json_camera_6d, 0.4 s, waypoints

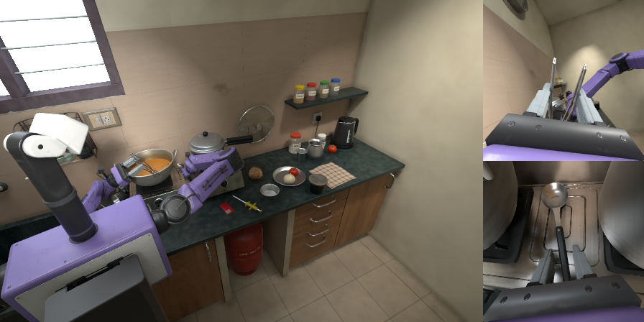R -318 92 1390, -33 39 86, 80 -36 48, 36. L -480 7 1087, 79 -60 12, 59 69 -42, 49. Base. Camera 974, -5 -83 -55
{"right": {"position": [-0.318, 0.092, 1.390], "rotation": [-0.494, -0.847, 0.195, 0.803, -0.358, 0.476], "gripper": 0.036}, "left": {"position": [-0.480, 0.007, 1.087], "rotation": [-0.168, -0.405, -0.899, 0.589, 0.690, -0.421], "gripper": 0.049}, "base": [0.000, 0.000, 0.000]}

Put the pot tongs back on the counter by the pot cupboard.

{"right": {"position": [-0.314, 0.075, 1.370], "rotation": [-0.493, -0.848, 0.195, 0.803, -0.358, 0.476], "gripper": 0.036}, "left": {"position": [-0.480, 0.007, 1.087], "rotation": [-0.166, -0.401, -0.901, 0.584, 0.697, -0.417], "gripper": 0.039}, "base": [0.000, 0.000, 0.000]}
